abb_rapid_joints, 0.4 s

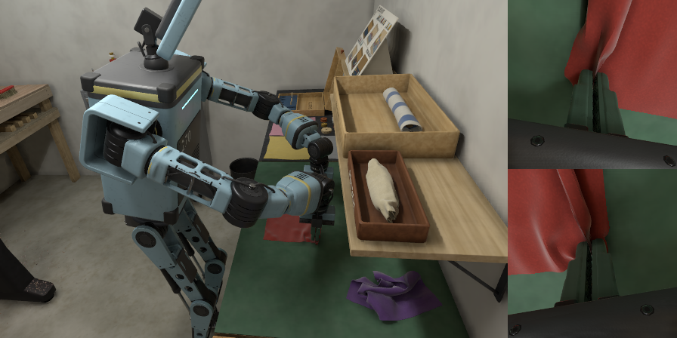R joints 75 14 -92 66 73 -74 -34, 494 -85 18, -5 1 -100, 100 -4 -5, 3. L joints 74 23 -88 68 72 -75 -46, 506 158 19, -5 0 -100, -100 6 5, 3. Torso joints 505. Base. Camera 463 -976 833, -15 84 -52, 99 13 -8
T_ROB_R: MoveAbsJ [75.4,14.4,-91.9,65.6,73.3,-74.5,-34.2], vmax, fine, tool0;
T_ROB_R: g_MoveTo 2.6;
T_ROB_L: MoveAbsJ [73.7,23.1,-87.9,68.3,72.0,-75.1,-46.2], vmax, fine, tool0;
T_ROB_L: g_MoveTo 2.7;
Set_torso [505.2];
Set_base [0.0,0.0,0.0];

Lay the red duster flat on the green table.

T_ROB_R: MoveAbsJ [75.5,14.2,-91.9,65.2,73.4,-74.7,-34.6], vmax, fine, tool0;
T_ROB_R: g_MoveTo 16.6;
T_ROB_L: MoveAbsJ [73.8,22.9,-87.9,67.9,72.1,-75.3,-46.5], vmax, fine, tool0;
T_ROB_L: g_MoveTo 16.7;
Set_base [0.0,0.3,0.0];
